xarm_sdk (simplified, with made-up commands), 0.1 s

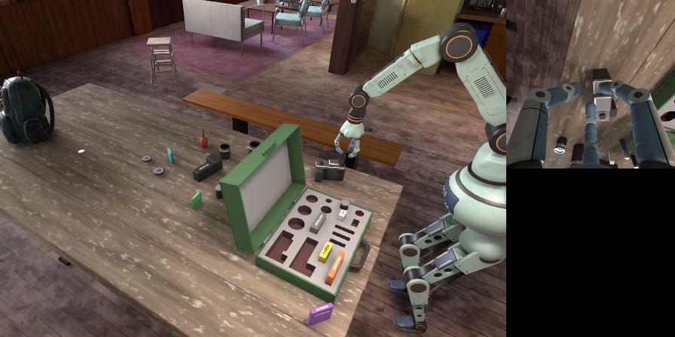R 477 -83 130, 1 0 -100, 45 89 0, 32, tips 0 -24 146, 21 12 147, -21 12 146. Base. Camera 629 1154 921, 16 -78 -60, -98 -21 1
arm.set_servo_cartesian([477.0, -82.6, 130.0, 179.8, 0.5, 153.3])
arm.set_gripper_position(194)
arm.move_thumb(0.0, -24.3, 146.4)
arm.move_index(21.1, 12.0, 146.6)
arm.move_middle(-20.8, 12.2, 146.4)
base.move(0.0, 0.0, 0.0)

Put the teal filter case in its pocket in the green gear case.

arm.set_servo_cartesian([477.3, -82.9, 129.9, 179.8, 0.4, 153.3])
arm.set_gripper_position(195)
arm.move_thumb(0.0, -23.9, 146.3)
arm.move_index(21.3, 11.9, 146.0)
arm.move_middle(-20.6, 11.7, 146.5)
base.move(2.8, -8.1, 0.7)
